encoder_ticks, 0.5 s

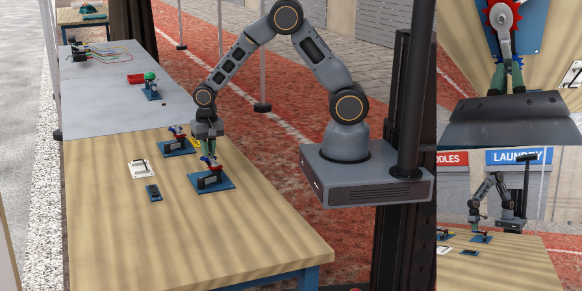R joints 14 29 110 0 40 -121, 478 -105 83, 0 0 -100, 96 28 0, 13. Torso joints 524. Base. Camera 547 1387 698, -6 -93 -37, -100 8 -4
2210,2380,3303,2050,2508,673,13,524,0,0,2048

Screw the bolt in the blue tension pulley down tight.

2209,2383,3303,2049,2504,612,0,524,0,0,2048
